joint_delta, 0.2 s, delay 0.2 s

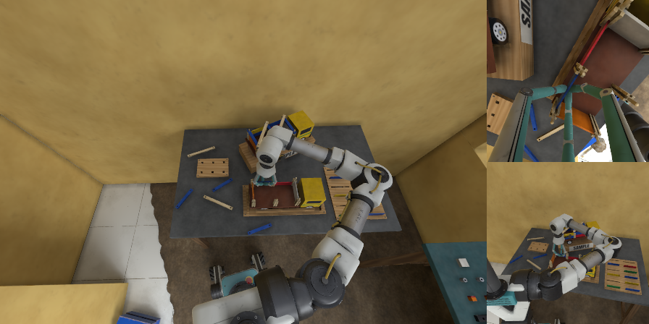R joints 87 58 -80 111 -94 95 66, 467 -218 909, 2 -1 -100, -97 24 -2, 1, tips 0 -8 199, 5 4 199, -4 4 199. Torso joints 308. Base. Camera 101 -26 1816, 48 -13 -87, -26 -97 0

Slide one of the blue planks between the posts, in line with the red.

R486501495501488486500505t500497500i503502500m497502500 B500500500
